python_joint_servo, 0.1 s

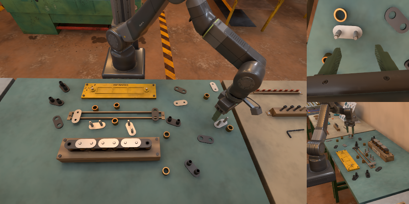R joints -53 52 58 0 70 20, 493 467 78, 0 0 -100, 55 -83 0, 64. Torso joints 441. Base. Camera 837 140 626, -60 5 -80, 2 100 5
arm.servo_j([-0.925, 0.914, 1.008, -0.001, 1.219, 0.342])
arm.gripper.move(0.064)
torso.move(0.441)
base.move(0.000, 0.000, 0.000)

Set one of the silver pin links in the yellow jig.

arm.servo_j([-0.942, 0.961, 0.931, -0.001, 1.251, 0.463])
